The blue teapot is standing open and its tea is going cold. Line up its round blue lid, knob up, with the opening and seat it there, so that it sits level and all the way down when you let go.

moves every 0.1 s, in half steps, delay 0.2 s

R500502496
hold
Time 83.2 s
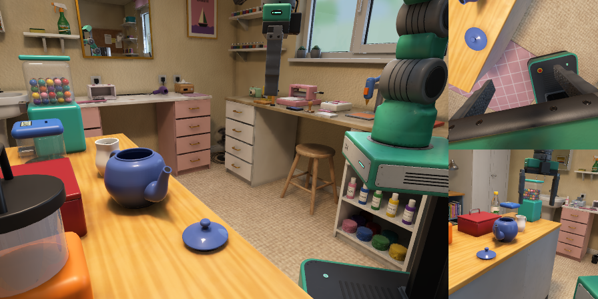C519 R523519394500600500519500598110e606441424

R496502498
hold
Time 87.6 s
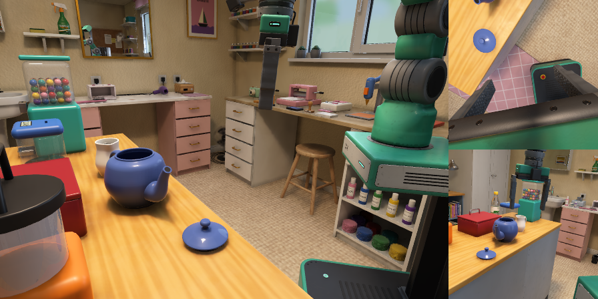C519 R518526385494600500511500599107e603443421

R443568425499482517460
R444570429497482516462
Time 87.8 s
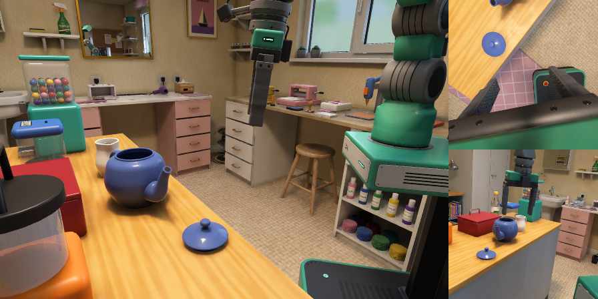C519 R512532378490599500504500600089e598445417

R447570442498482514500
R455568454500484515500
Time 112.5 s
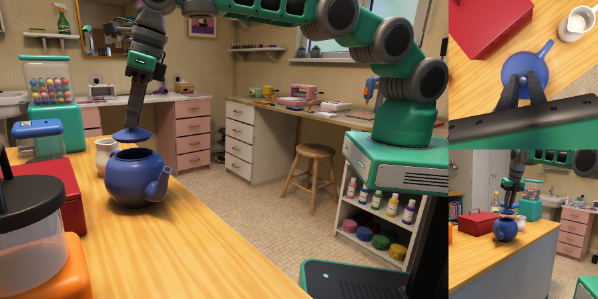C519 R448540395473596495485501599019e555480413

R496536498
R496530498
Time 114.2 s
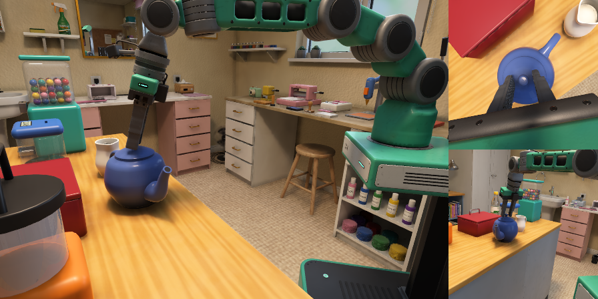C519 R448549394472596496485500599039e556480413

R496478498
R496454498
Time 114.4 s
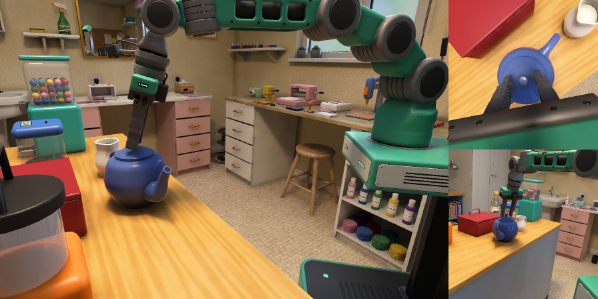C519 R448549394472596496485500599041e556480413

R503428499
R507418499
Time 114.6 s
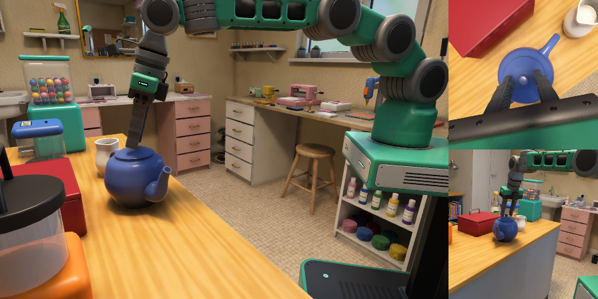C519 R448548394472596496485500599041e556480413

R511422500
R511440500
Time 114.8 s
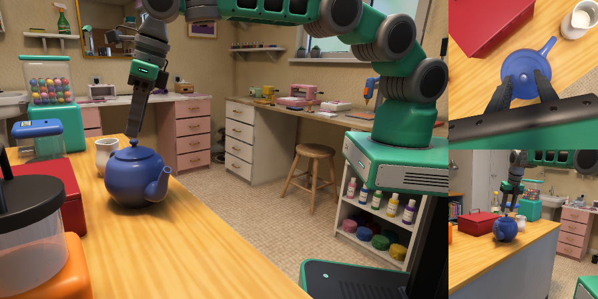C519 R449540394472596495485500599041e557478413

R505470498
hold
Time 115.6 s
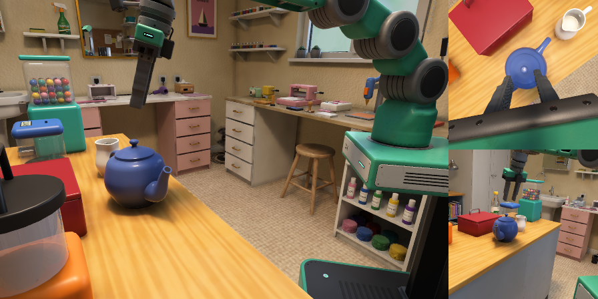C519 R452527394472596495485500599041e559473413

hold
hold
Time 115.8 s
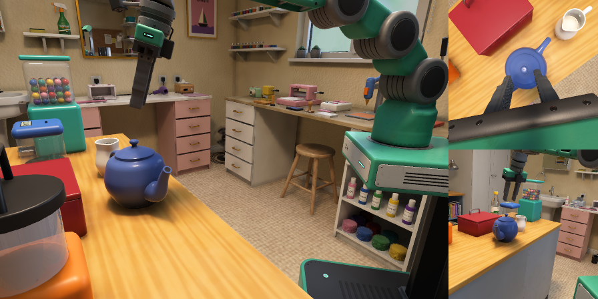C519 R452527394472596495485500599041e559473413

hold
hold
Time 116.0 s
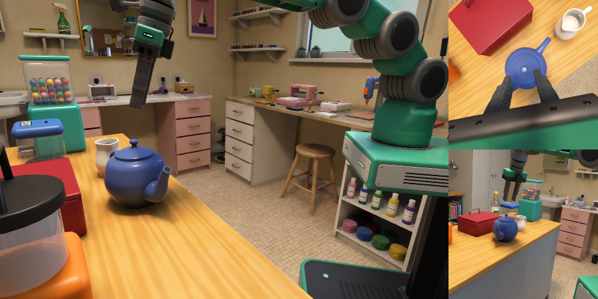C519 R452527394472596495485500599041e559473413

hold
hold
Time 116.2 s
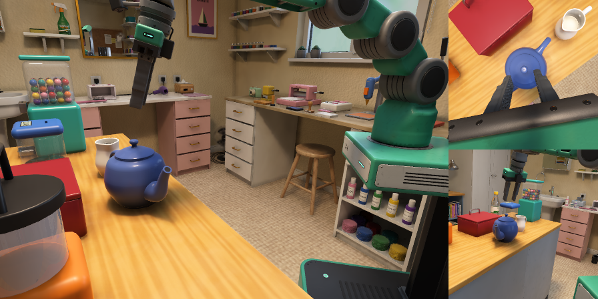C519 R452527394472596495485500599041e559473413

done
